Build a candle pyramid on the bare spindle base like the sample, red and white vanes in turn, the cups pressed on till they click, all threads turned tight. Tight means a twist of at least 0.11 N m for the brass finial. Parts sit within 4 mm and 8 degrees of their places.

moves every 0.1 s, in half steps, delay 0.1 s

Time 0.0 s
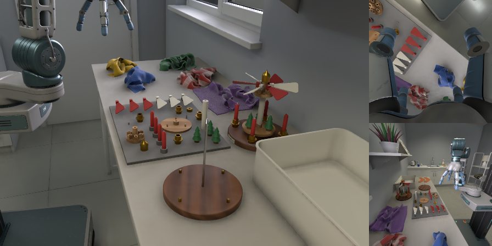C527 R429556556500600500483500599160t500407658i593500658m500593658r407500658e399500494

hold
R500494500
R500484500e500484500
R500476500e502474499
R500478500e502478499
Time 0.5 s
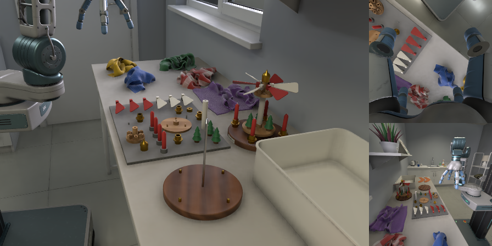C527 R429554556500600500483500599160t500407658i593500658m500593658r407500658e398499494

R500492500e500492500
hold
hold
hold
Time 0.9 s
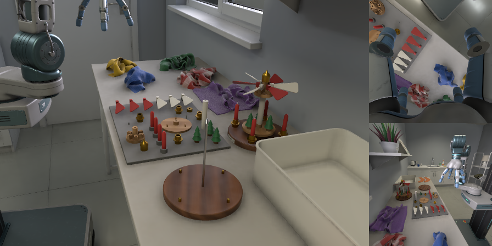C527 R429553556500600500483500599160t500407658i593500658m500593658r407500658e398496494

hold
B502500494
B506500480
B511500463
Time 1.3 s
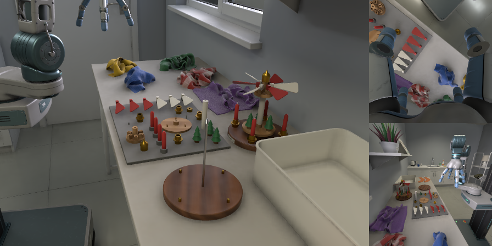C527 R431552555500600500485500599160t500407658i593500658m500593658r407500658e400496493

R503502497 B515499449
B519499440
R501500498 B521499435
B521499433
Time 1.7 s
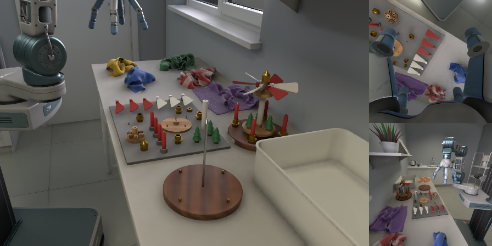C527 R446552540500600500501500600160t500407658i593500658m500593658r407500658e404496485

B520499433
B518499439
B516499450
B512499463
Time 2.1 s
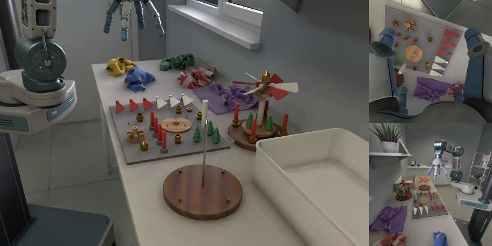C527 R462553517500600500522500598160t500407658i593500658m500593658r407500658e410496471

R499500502 B507500478
B505500494
B513500506
R501498502 B526500514
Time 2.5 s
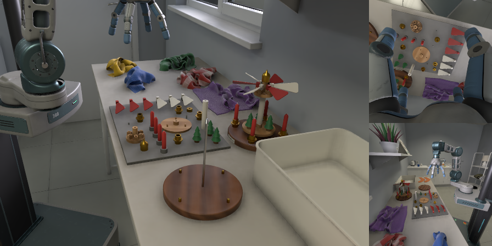C527 R465552513500600500526500597160t500407658i593500658m500593658r407500658e411496468

B535500518
B534500517
B522500511
hold
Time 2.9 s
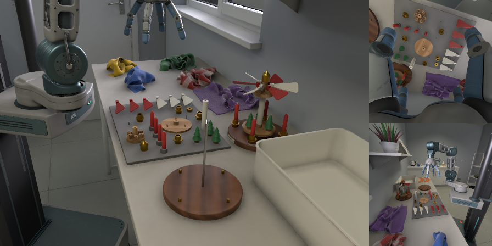C527 R479553514500600500521500598160t500407658i593500658m500593658r407500658e427496468

hold
hold
hold
hold
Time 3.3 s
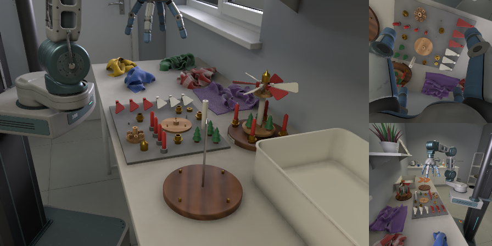C527 R479552515500600500521500598160t500407658i593500658m500593658r407500658e427496468

R500500500
hold
hold
hold
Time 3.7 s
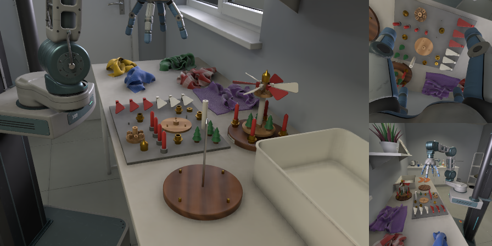C527 R479553514500600500521500598160t500407658i593500658m500593658r407500658e427496468

hold
hold
Re510500508
hold
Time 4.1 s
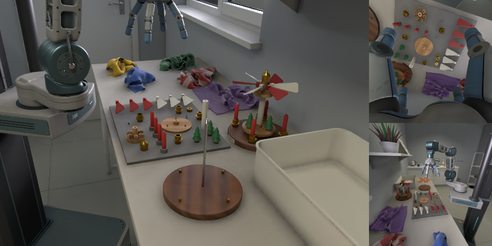C527 R479552514500600500521500598160t500407658i593500658m500593658r407500658e427496468

Re514500515
Re518500520
Re518500520
Re516500520
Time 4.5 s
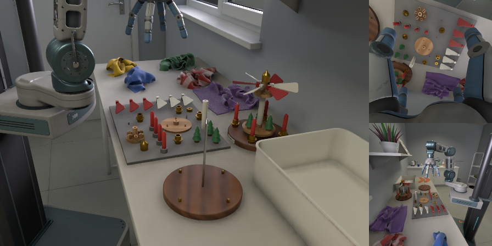C527 R479552515500600500521500598160t500407658i593500658m500593658r407500658e431496471

Rt500504500i496500500m500496500r504500500e515500523
R507508502501500504500t500512500i488500500m500488500r512500500
R516514504502502508500t500512500e506498529
R521518502503502510500t500511499i489500499m500489499r511500499e509498549
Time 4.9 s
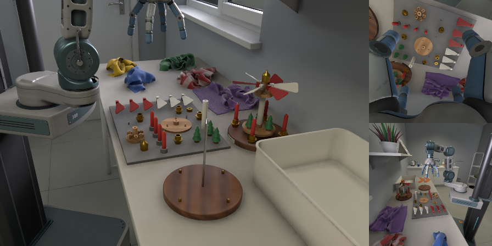C527 R480554514498600501522499598147t500417658i584500658m500584658r416500658e434496476

R521516509503502510500t500511499i489500499m500490499r510500499e516498564
R519516507503504510500t500512500i489500500m500489500r511500500e513500569
R516516506502504508500t500513500i488500500m500488500r512500500e498498552
R516520506501504504500t500513500i488500500m500488500r512500500e476498517
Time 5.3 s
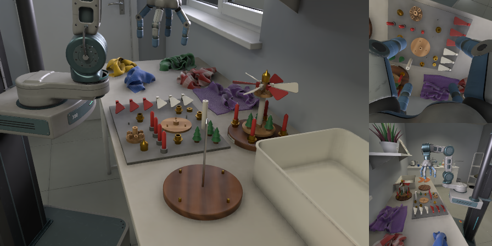C527 R484558517490599504523498597120t500432657i571500658m500571658r429500658e435496489

R518524503501504502500t500512500i488500500m500488500r512500500e469498492
R518524499t500512500i488500500m500488500r512500500
R519524501t500512500i488500500m500488500r512500500
R519524503499504498500t500512500i488500500m500488500r512500500
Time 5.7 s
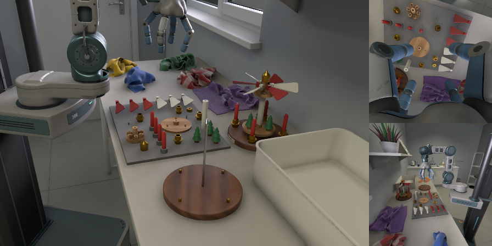C527 R487563518489599505525498597094t500446657i558500658m500559658r441500658e432496488

R518524503t500512500i488500500m500488500r512500500
R522534506500504500500t500512500i488500500m500488500r512500500
R541564512500506500500t500512500i488500500m500488500r512500500
R557592517499508498500t500512500i488500500m500488500r512500500
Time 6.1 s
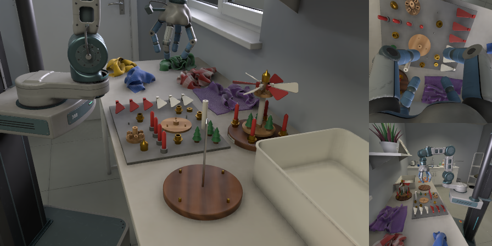C527 R493573520488599505528498596061t500463657i542500658m500543658r457500658e437496488

R564604520497510497500t500505500i488500500m500488500r512500500
R562606520497510497500t500505500i493500500m500489500r511500500
R562608520496510493500i494500500m500494500r506500500
R562608520494510487500t500504499i494500498m500494498r506500498
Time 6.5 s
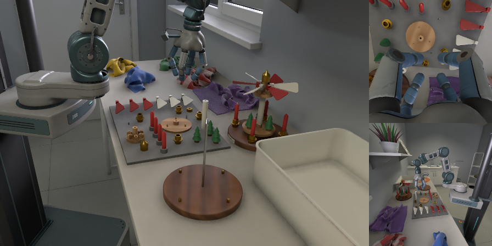C527 R505593523489599504534500594042t500470657i532500658m500531658r469500658e449499494

R557606519494508485500t500513495i481500492m500482492r518500492
R550600517496508487500t500500501i499500500m500499500r501500500
R536584511497506488500t500496502i503500502
R521564507
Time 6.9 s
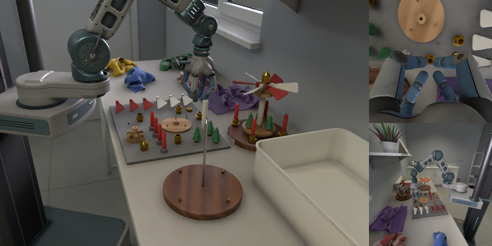C527 R517615527497600501539501592027t500476656i523500655m500522655r478500655e464507502

R507534504498500494500
hold
hold
hold
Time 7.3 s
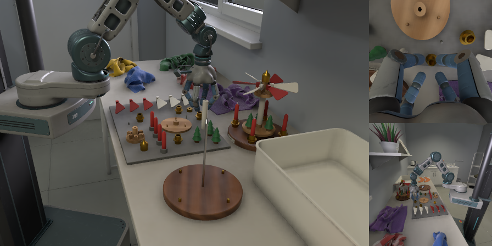C527 R519621527500600499539501592037t500471658i528500657m500528657r472500657e468510505

R499516502502502499500
R499532502
R498534501
R500526500
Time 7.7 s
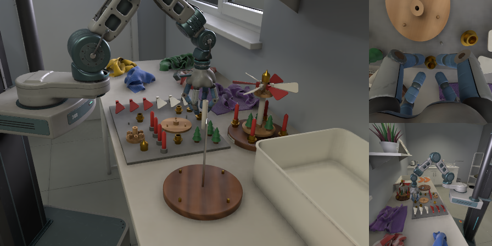C527 R518627528500600500540500592037t500471658i528500657m500528657r472500657e470512506

R500514500
hold
hold
hold
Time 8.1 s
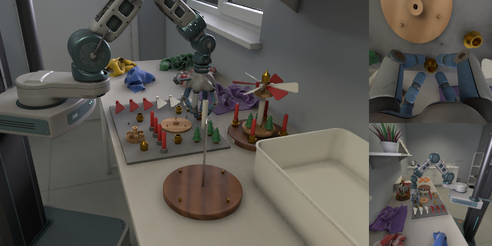C527 R518629528500600500540500592037t500471658i528500657m500528657r472500657e471513507

Rt500506499i495500500m500496500r504500500
R500502500
Rt500505500i495500500m500495500r505500500
Rt500504500i495500500m500495500r505500500
